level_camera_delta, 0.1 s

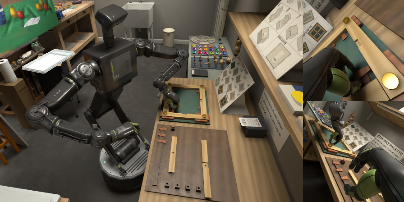R -121 774 717, 38 86 34, 65 -51 57, 36, tips 15 22 124, 24 72 125, 6 72 125, -10 40 66, -22 39 59. L 130 890 1058, 1 100 3, -97 0 23, 9, tips 15 -30 124, 15 -64 125, 7 -44 69, -10 -41 61, -21 -40 55. Base. Camera 926, -2 61 79, 100 3 0

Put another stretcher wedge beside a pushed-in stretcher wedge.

R500500500500500500499t500500500i500500500m500501500r500500500l500500500 L499500498500500500491t500496499i500504499m500500500r500500500l501500500 B500500500
